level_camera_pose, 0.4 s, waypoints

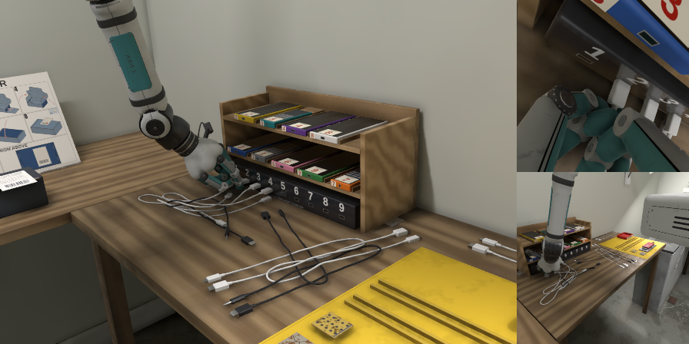R -89 444 1141, 60 75 25, 33 5 -94, 6, tips 0 -6 141, -20 7 91, 4 12 148, 14 4 116, 11 -7 116. Base. Camera 459, -2 34 94, 100 7 0
R478611535560575525533505406006t500500500i500500500m500500500r500500500l500500500 B500500500

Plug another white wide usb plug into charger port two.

R478611535561575525533505406011t500494502i500499502m505501500r499495496l502505496
